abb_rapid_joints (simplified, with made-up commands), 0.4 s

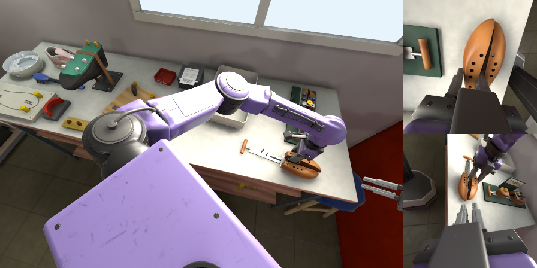R joints 85 41 66 53 135 91 3, 584 -223 135, -14 81 -56, 70 48 53, 14. L joints 79 3 78 59 -67 -88 16, 553 -17 47, 0 0 -100, -92 -40 0, 32. Torso joints 821. Base. Head 48 61. Camera 94 48 698, 32 36 -88, 75 -66 0
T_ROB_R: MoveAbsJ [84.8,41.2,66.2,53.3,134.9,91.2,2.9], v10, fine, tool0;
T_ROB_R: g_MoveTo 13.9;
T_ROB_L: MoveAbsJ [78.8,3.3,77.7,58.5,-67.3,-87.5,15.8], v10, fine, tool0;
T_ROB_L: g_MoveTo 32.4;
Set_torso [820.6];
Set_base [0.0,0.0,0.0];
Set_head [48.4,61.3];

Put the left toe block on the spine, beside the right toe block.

T_ROB_R: MoveAbsJ [84.7,41.0,66.2,53.0,134.9,91.4,2.8], v10, fine, tool0;
T_ROB_L: MoveAbsJ [77.2,2.2,76.7,55.9,-68.5,-85.2,13.8], v50, fine, tool0;
T_ROB_L: g_MoveTo 0.0;
Set_head [48.3,61.3];
